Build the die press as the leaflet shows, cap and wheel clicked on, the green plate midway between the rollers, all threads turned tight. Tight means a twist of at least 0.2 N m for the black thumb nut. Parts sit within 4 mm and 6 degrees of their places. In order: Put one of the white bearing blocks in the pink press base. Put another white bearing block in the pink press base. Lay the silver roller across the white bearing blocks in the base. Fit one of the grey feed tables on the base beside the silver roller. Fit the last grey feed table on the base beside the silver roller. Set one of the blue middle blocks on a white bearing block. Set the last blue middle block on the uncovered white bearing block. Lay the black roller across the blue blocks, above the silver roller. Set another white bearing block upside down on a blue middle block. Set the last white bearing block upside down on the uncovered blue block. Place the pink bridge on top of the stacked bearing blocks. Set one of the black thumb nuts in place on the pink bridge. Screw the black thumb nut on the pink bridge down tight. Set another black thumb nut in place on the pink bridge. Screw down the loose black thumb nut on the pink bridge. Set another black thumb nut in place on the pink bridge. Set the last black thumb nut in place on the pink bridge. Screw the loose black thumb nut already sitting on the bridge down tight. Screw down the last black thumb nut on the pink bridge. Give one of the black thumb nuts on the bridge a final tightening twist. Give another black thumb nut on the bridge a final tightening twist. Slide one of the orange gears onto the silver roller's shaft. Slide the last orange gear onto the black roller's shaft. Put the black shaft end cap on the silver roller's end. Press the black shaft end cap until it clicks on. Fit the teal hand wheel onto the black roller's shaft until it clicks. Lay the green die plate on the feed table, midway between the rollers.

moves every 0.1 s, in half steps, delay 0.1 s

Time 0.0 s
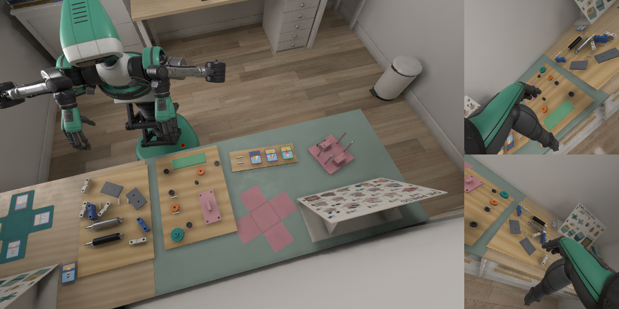C564 R344695366501600500507500400096t515488623i521606624m504606625r487607622l472604602e260670402 L427692375500600500493500600096t515512623i521394624m504394625r487393622l472396602e475692449

hold
R501500502
R504502505503500498500
R509506508505500494500e497498502
R514510515509500488500e494498505
R519512523514502485500e495494506
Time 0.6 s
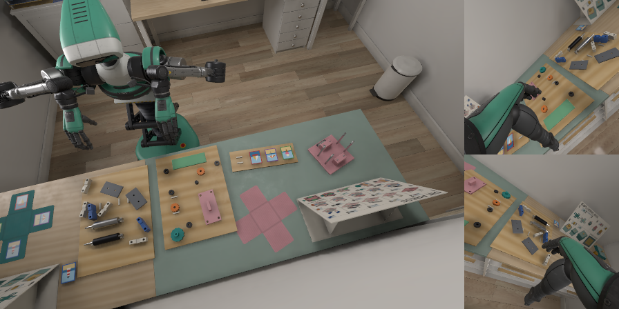C564 R345696367503600502507502400096t515488623i521606624m504606625r487607622l472604602e260670402 L427692375500600500493500600096t515512623i521394624m504394625r487393622l472396602e475692449

R527516530519502479500e493494508
R532516536524504475500e492494509
R535516544529508471500e491490512
R540512550535510467500e488494511
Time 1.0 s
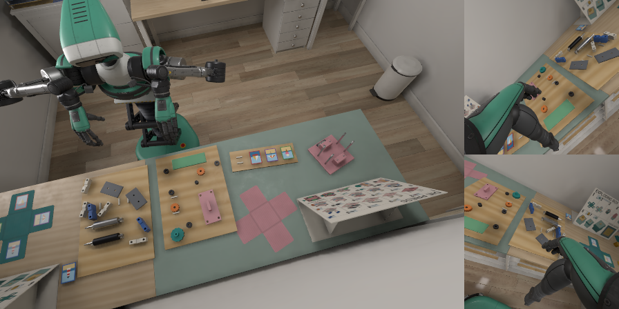C564 R352699375520596517506516402096t515488623i521606624m504606625r487607622l472604602e258669403 L427693375500600500493500600096t515512623i521394624m504394625r487393622l472396602e475692449

R544506557541514462500e485492514
R545502561547520460500e485490516
R548492562555526457500e483490517
R548482559561532455500e479494518
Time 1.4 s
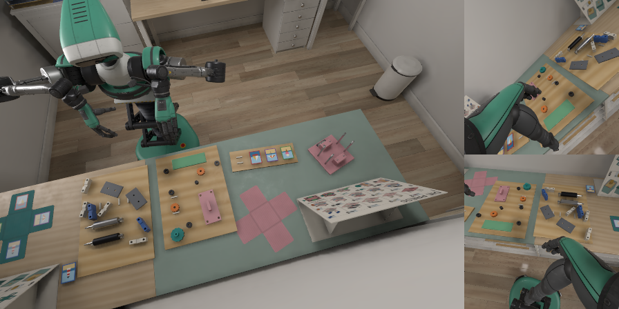C564 R362700387545581538504541409096t515488623i521606624m504606625r487607622l472604602e256666406 L427692375500600500493500600096t515512623i521394624m504394625r487393622l472396602e475692449

R546468553567538453500e480494520
R545456544576544451500e479492523
R542444526583550451500e479492523
R535436507590556453500e479494523
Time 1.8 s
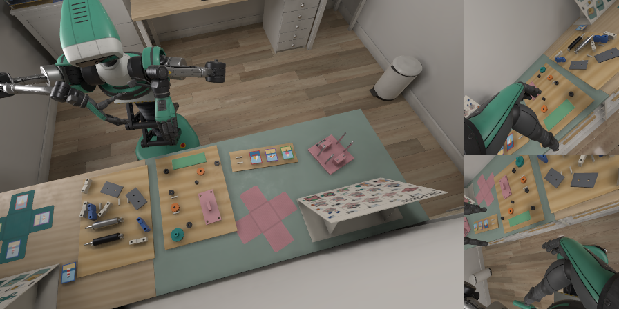C564 R375691400582528549505583445096t515488623i521606624m504606625r487607622l472604602e252664410 L427692375500600500493500600096t515512623i521394624m504394625r487393622l472396602e475692449

R525434484595562454500e478494524
R511436464598564455500e476498525
R495438464596556459500e475502526
R485446476587542463500e473504527
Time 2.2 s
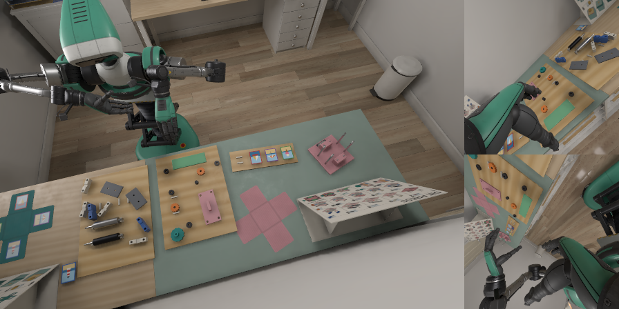C564 R380675394596474507526596506096t515488623i521606624m504606625r487607622l472604602e248663416 L427692375500600500493500600096t515512623i521394624m504394625r487393622l472396602e475691449

R478452487581534468500e473506527
R474460489579530469500e472510526
R467458472582536467500e473514525
R450440425591550458500
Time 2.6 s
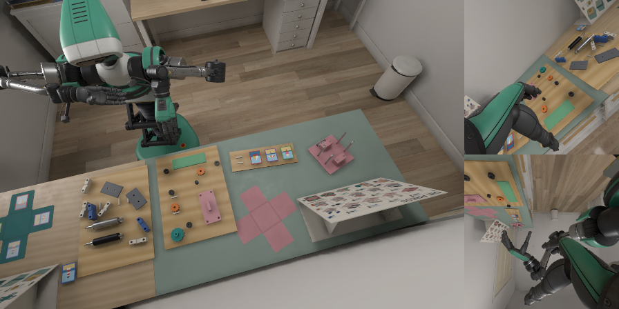C564 R374664388584462461554568549096t515488623i521606624m504606625r487607622l472604602e242664422 L427692375500600500493500600096t515512623i521394624m504394625r487393622l472396602e475692449

R421426377598564445500
R395434359601572438500
R375456368600570436500e477532512
R366480390598564435500e478530514
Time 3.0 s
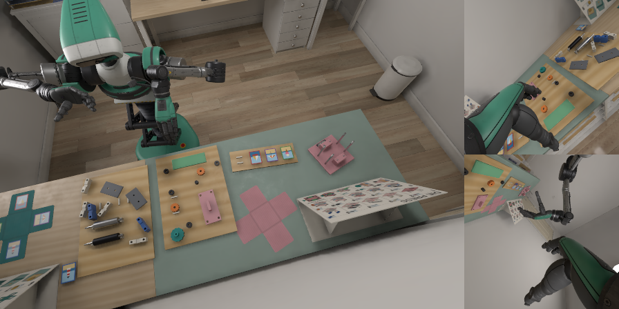C564 R354652361539486409592500539096t515488623i521606624m504606625r487607622l472604602e237669425 L427692375500600500493500600096t515512623i521394624m504394625r487393622l472396602e475692449

R365506416597560436500e480530513
R372522441591556438500e481530511
R379536465588554440500e484524515
R389544485583550444500e485522516
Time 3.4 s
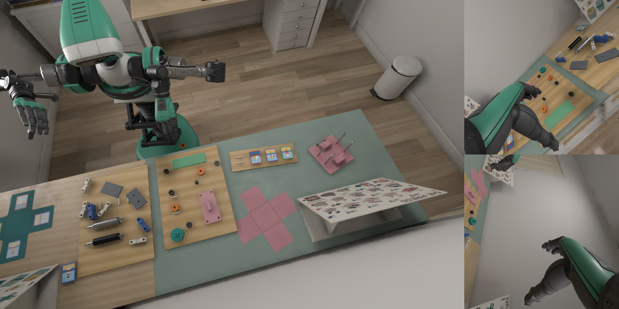C564 R325657344505544411583448479096t515488623i521606624m504606625r487607622l472604602e232675428 L427692375500600500493500600096t515512623i521394624m504394625r487393622l472396602e475692449

R404546504578546447500e485522516
R417546519573542451500e488520514
R430540530568538457500e490516513
R439536538561534465500e489514516
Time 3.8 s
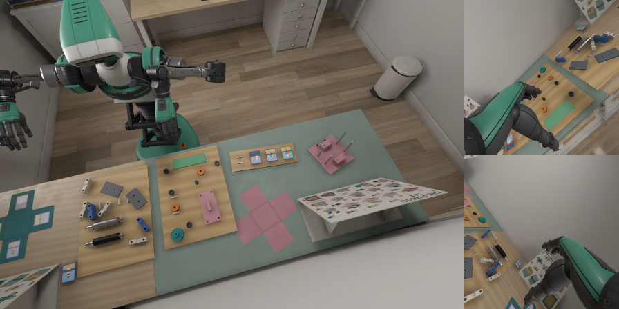C564 R305668347507585448546450426096t515488623i521606624m504606625r487607622l472604602e229680432 L427692375500600500493500600096t515512623i521394624m504394625r487393622l472396602e475692449

R449532542555530470500e492512513
R458524544550526473500e493512510
R467518542543522478500
R471514539537518483500
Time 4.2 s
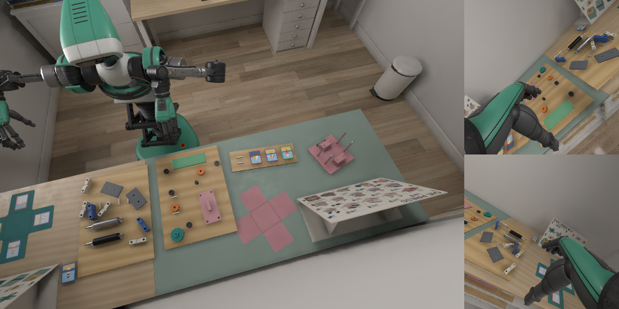C564 R295675358521596481519477405096t515488623i521606624m504606625r487607622l472604602e227683435 L427692375500600500493500600096t515512623i521394624m504394625r487393622l472396602e475692449

R478512534530514487500
R483506527524510489500
R487504520517506493500
R492502513512504496500
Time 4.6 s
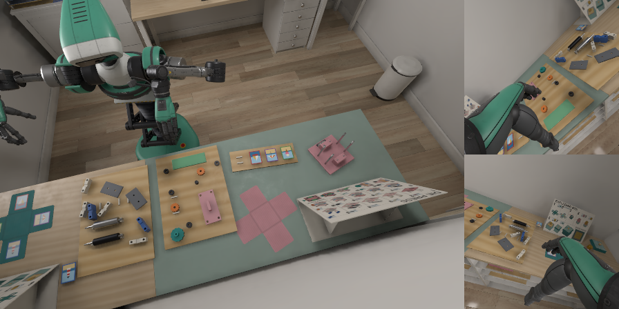C564 R291678366530595499508496400096t515488623i521606624m504606625r487607622l472604602e226685437 L427692375500600500493500600096t515512623i521394624m504394625r487393622l472396602e475692449

hold
hold
R500500500
Lm500502500
Li498500500m500519499r500511501l500502501
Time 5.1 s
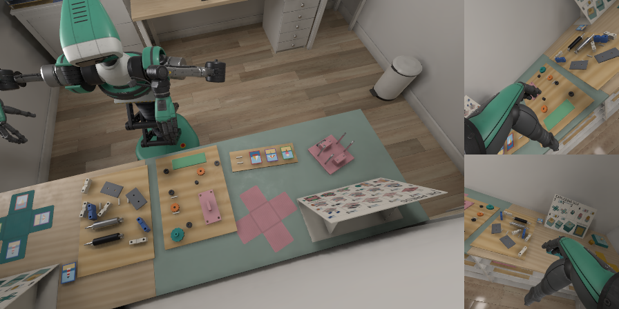C564 R290678367531595502507500400096t515488623i521606624m504606625r487607622l472604602e225685438 L427692375500600500493500600096t515512623i521394624m504394625r487393622l472396602e475692449

Li496500500m500544485r500542494l502524507
Li495500500m501556462r502564467l506554496
Lm502542456r503552448l507562468
Li498500500m502519468r502523455l504539454
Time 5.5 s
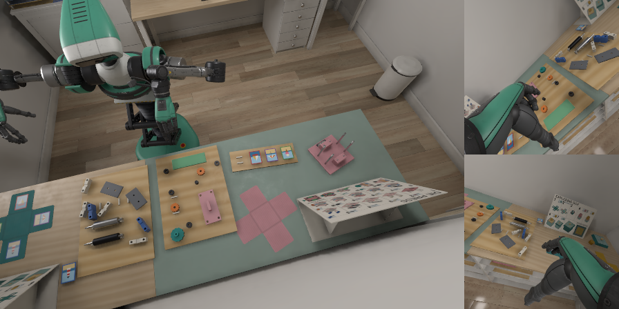C564 R290678367531595502507500400096t515488623i521606624m504606625r487607622l472604602e225685438 L427692375500600500493500600081t515512623i517394624m504438610r488436614l474422609e475692449

Lm501504487r501503475
Lm501501494l500499484
Lm500500495r500501497
Rm500498500 Lr500500498l501501497
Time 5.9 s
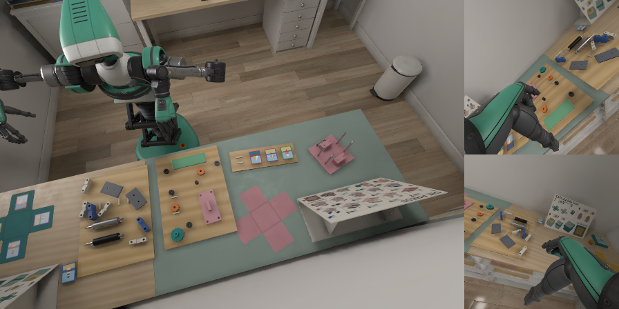C564 R290678367531595502507500400096t515488623i521606624m504606625r487607622l472604602e225685438 L427692375500600500493500600072t515512623i516395624m506457577r490460567l478461562e475692449

Ri498500500m500481499r500489501l500498501 Lr500500499l501500498
Ri496500500m500456485r500458494l502476507
Ri495500500m502444462r502436467l506446496
Rm502458456r503448447l507438468
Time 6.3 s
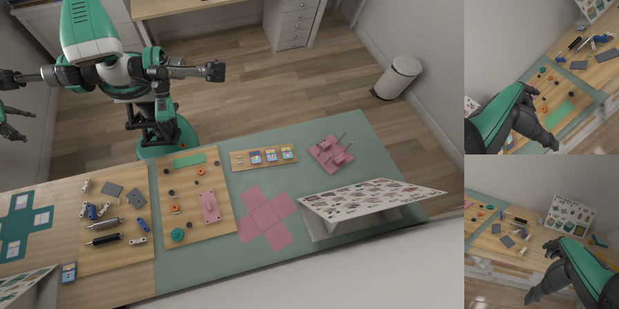C564 R290678367531595502507500400086t515488623i518606624m504573618r487578620l473590608e225685438 L427692375500600500493500600072t515512623i516395624m506456574r490460566l479461560e475692449

Ri498500500m502481468r502475456l504461454
Rl502488463
Rm500499494l500501483
Ri500499500m500500495r500501495l501501494
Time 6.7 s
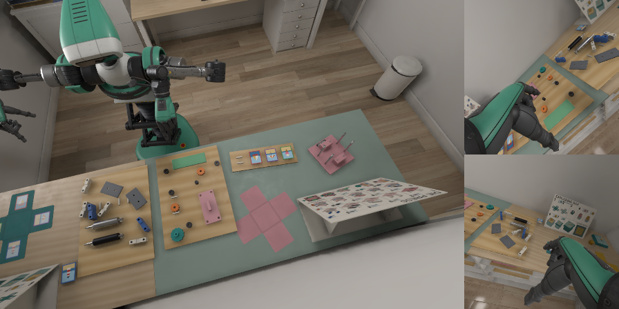C564 R290678367531595502507500400072t515488623i516605624m506543578r490539571l478539563e225685438 L427692375500600500493500600072t515512623i516395624m506456574r490460566l479461560e475692449

R501504492t500506501i500494501 L490502497t500494501i500505501
R506512478499502498500t500509502i500492502 L477508489500500503500t500491502i500508502
R513528458500502497500t500517503i500484503m500500498r500501498l500500499 L455518479500502507500t500484504i500516504m500500499r500500499l500500499
R520542436501504494500t500503500i500496500m501500500r500500499l500499500 L433528467500504510500t500497500i500504500m500500501r499500500
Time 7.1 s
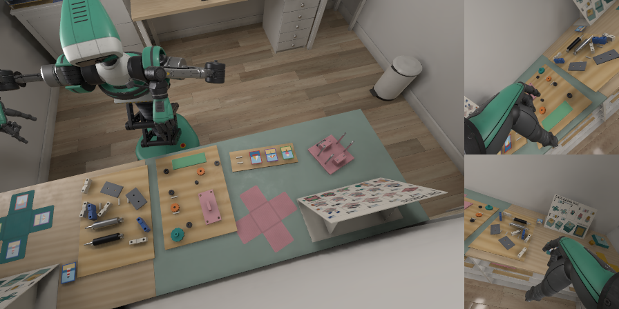C564 R291680364532595502506500400062t515494624i516599625m506543574r490540567l479539560e226685437 L423694374499600500493500600062t515506625i516401625m506456574r490460566l479461560e475692448

R522552419500504493500t500506501i500494501m501500500 L417536459500504510500t500494501i500507501m500500499r500500499
R525558412500504493500t500519500i500482500m500500498r500500498l500500498 L409538458500504510500t501477500i501523500m500500498r500500498l500500498
R525560412500506493500t500501500i500498500m499500500r500501500l500501500 L406538457500504513500t501458497i502539495m500500497r500500497l501500497
R526558411498506494500t500509500i500490500m500500499r500501498l500501499 L406538457500504513500t502457493i503540491m500500497r500500497
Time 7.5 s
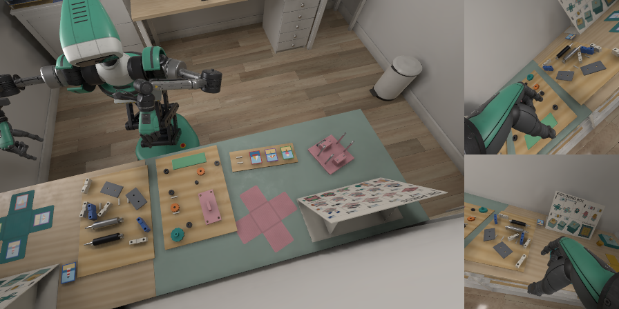C564 R296691346536593502504501400039t515509626i516583627m507544573r490540565l479539558e228685430 L405701365491600500497499600034t516488627i516421629m506456573r490460564l479461558e470693436

R526558411498506494500t500487498i500514498m500500502r500500501l500500501 L408540456500504513500t499511498i498488498m500500502r500500502l500500502e463508440
R526558411498506494500 L408540456500504513500t499528500i498470501m500500502r500500502l500500502e460508443
R526558414498504494500 L406538457500504513500t499536501i498463502e454512442
R525554417498504494500r500500501 L406538457500504513500t499522499i499478499m500500501r500500501l500500501e451516444
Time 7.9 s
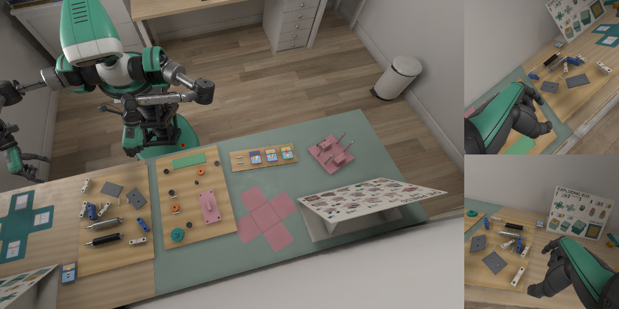C564 R302704327540592501500500400053t515500625i515593625m506543574r490540565l478539559e234686419 L384710356482598502500498600032t515486625i515420626m506457573r490460565l479461559e462695422

R519544431498504494500 L406540457498504511500t500512500i500489500r500500501e449518448
R513530453499504496500 L409540458497504512500e447520452
R508516474 L407538459498504514500e444522454
L407540459500504513500e438522456
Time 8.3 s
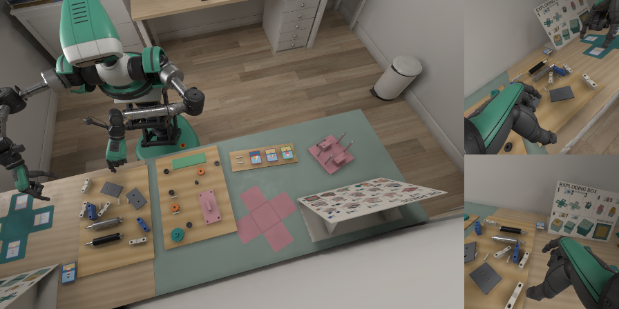C564 R306713314543590500498501400056t515498624i515595625m506544574r490540566l478539559e241688410 L364718346473596502503499600057t515502625i515405625m506457574r490460566l478461560e450698410

L408538456500502513500e436520460
L408538456500502513500
L408538456497504512500
L411540457497504512500
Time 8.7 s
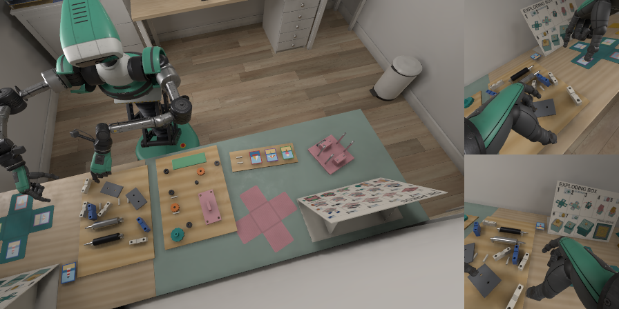C564 R306713314543590500498500400056t515498624i515595625m506544574r490540566l478539559e242688409 L343727337465594504506498600057t515502625i515405625m506457574r490460566l478461560e436703401

R500498500499500498500 L419536461498502511500
L429530465500502510500
L448522474499502508500e456508491
L468514484
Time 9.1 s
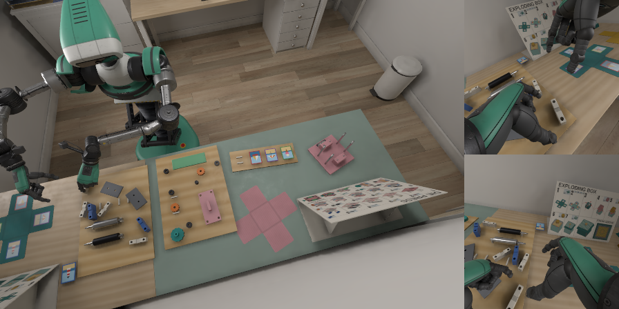C564 R306713313544590499498500400056t515498624i515595625m506544574r490540566l478539559e242689409 L326734329458591505509499600056t515502625i515405625m506457574r490460566l478461560e421708396

R501500502 L487504492
L498500497498500501500
L502500499
hold
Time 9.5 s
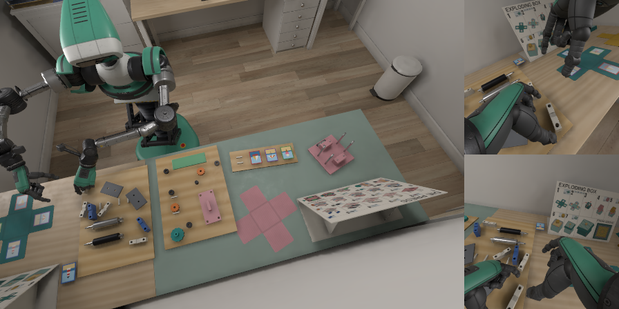C564 R306713314544590499498500400056t515498624i515595625m506544574r490540566l478539559e241689410 L323735327457590504509500600057t515502625i515405625m506457574r490460566l478461560e417708396

hold
L500500500
L496510501
L488524501
L482538503498500501500
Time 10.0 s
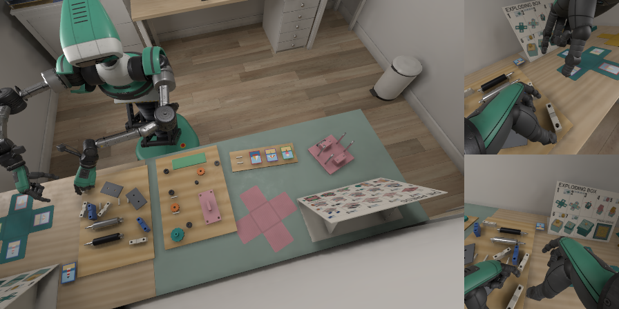C564 R306713314544590499498500400056t515498624i515595625m506544574r490540566l478539559e241689410 L323736327457590504509500600057t515502625i515405625m506457574r490460566l478461560e417709396

L478544504
L484536505
L491520502t500499500i500503500
L496508501t500497500i500505500
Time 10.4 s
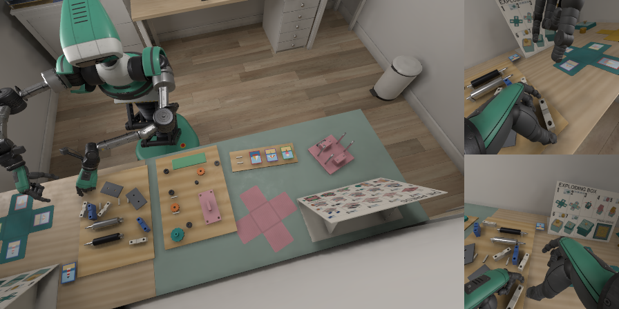C564 R306713313544590499498500400056t515498624i515595625m506544574r490540566l478539559e241689410 L319744328456590504509500600056t515502625i515405625m506457574r490460566l478461560e414713396

L498504501i500505500
L498502501t500497500i500505500
Lt500497500i500505500
Li500505500
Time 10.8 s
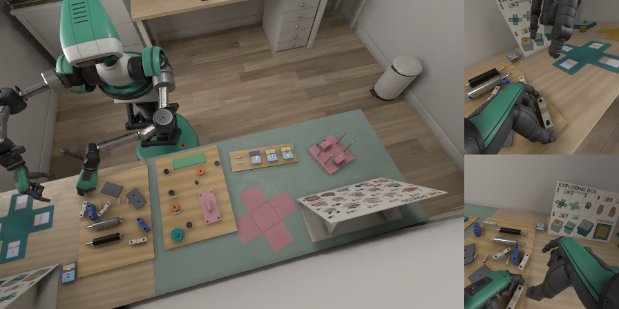C564 R306713314544590499498500400056t515498624i515595625m506544574r490540566l478539559e241689410 L318746328456590503509501600051t515499625i515410625m506457574r490460566l478461560e414713396

Lt500498500i500505500
Lt500498499i500505500
Lt500496500i500505500
Lt500484500i501515499m500500498r500499498l501500498
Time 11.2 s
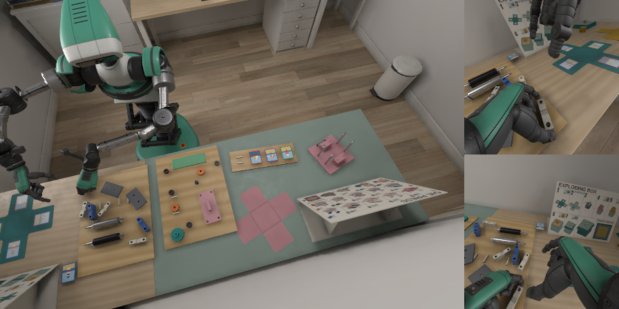C564 R306713314544590499498500400056t515498624i515595625m506544574r490540566l478539559e241689410 L318746328456590503509501600047t515498625i515415625m506457574r490460566l478461560e413713396

Lt501473499i502526497m500500497r500500497
Lt501470498i502528495m500500497l501499497
Lt502469496i503530494m500500497r500500497
L500498500m500500497r500500497l501500497
